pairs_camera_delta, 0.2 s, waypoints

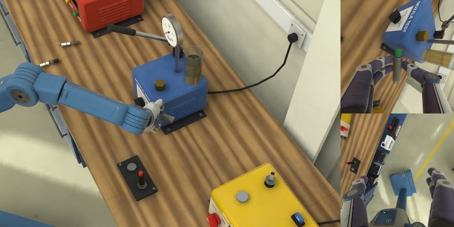R -364 362 1044, 23 52 82, -49 79 -36, 126, tips 0 -75 146, 12 74 147, -12 74 147. L -38 5 1552, 26 -5 97, 36 -92 -14, 16, tips 0 17 145, 12 -15 146, -12 -16 147. Camera 2345, 0 -59 -80

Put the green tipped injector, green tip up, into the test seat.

R: position x=+0 y=+0 z=+0 | L: position x=-2 y=-22 z=-12 rotation rx=+13.2 ry=+1.7 rz=+10.5 grip=-15 thumb thumb_x=+0 thumb_y=-11 thumb_z=-4 index index_x=+0 index_y=+8 index_z=-3 middle middle_x=+0 middle_y=+8 middle_z=-3
